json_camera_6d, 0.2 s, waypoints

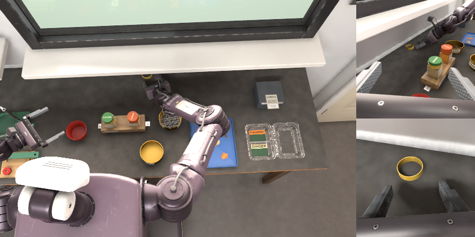R -123 -180 1438, -31 -49 81, 92 -36 13, 75. L -491 13 1158, 74 -49 46, 60 79 -14, 110. Base. Camera 1309, 0 -36 -93
{"right": {"position": [-0.123, -0.180, 1.438], "rotation": [-0.225, -0.793, -0.566, 0.925, -0.356, 0.133], "gripper": 0.075}, "left": {"position": [-0.491, 0.013, 1.158], "rotation": [0.293, -0.376, -0.879, 0.602, 0.787, -0.136], "gripper": 0.110}, "base": [0.000, 0.000, 0.000]}

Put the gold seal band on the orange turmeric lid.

{"right": {"position": [-0.124, -0.181, 1.438], "rotation": [-0.221, -0.794, -0.566, 0.925, -0.355, 0.137], "gripper": 0.075}, "left": {"position": [-0.491, 0.013, 1.158], "rotation": [0.293, -0.375, -0.879, 0.601, 0.788, -0.135], "gripper": 0.110}, "base": [0.000, 0.000, 0.000]}
